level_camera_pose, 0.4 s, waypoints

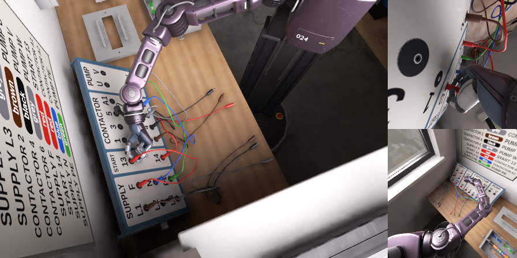R -156 791 180, -36 9 -93, 75 61 -23, 0, tips 13 34 89, 14 54 93, 5 38 53, -9 36 47, -19 36 42. Base. Camera 958, 4 94 34, 100 -4 0
R461698295464509407575561477000t500500500i500500500m500500500r500500500l500500500 B500500500

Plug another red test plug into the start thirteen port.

R462698295464508407575562477000t506523480i508467474m500501499r500500499 B500500499
